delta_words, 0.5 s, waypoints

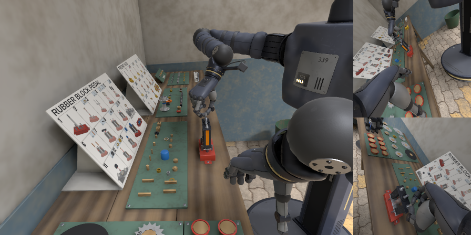R 77 316 675, 0 100 1, -79 0 -61, 0, tips 18 35 106, 19 56 108, 6 45 63, -11 43 56, -22 42 51. L 133 306 282, -1 100 0, 20 0 -98, 96, tips 15 12 123, 21 -106 124, 4 -106 125, -13 -107 122, -28 -104 102. Base. Camera 447, -3 42 91, 100 7 0

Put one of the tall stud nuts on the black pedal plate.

R left 1 down 7 close 1t501505498i500496498m500500500r500500500l500500500 L right 0 B500500500
